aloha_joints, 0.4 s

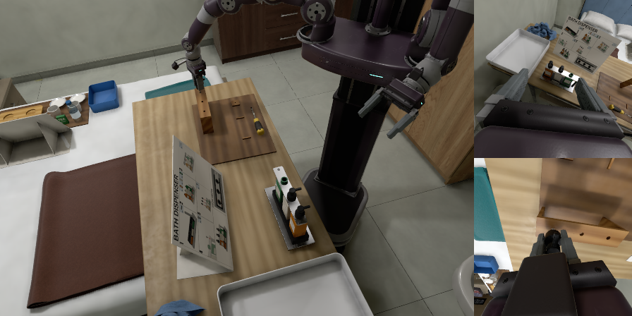R joints 73 71 23 47 -1 39 132, 203 -674 157, 0 -1 -100, 43 90 -1, 31. L joints 13 -14 55 135 140 54 3, 370 136 424, 75 -37 -55, -44 -90 0, 94. Torso joints 960. Base. Camera 1105 194 1062, -52 -39 -76, -54 84 -7
[0.223, -0.237, 0.956, 2.359, 2.437, 0.944, 0.051, 1.00, 1.281, 1.234, 0.407, 0.822, -0.010, 0.673, 2.309, 0.33, 0.960, 0.000, 0.000, 0.000]

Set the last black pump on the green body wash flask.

[0.219, -0.237, 0.955, 2.359, 2.441, 0.942, 0.051, 1.00, 1.281, 1.035, 0.428, 0.946, -0.009, 0.734, 2.308, 0.22, 0.960, 0.000, 0.000, 0.000]
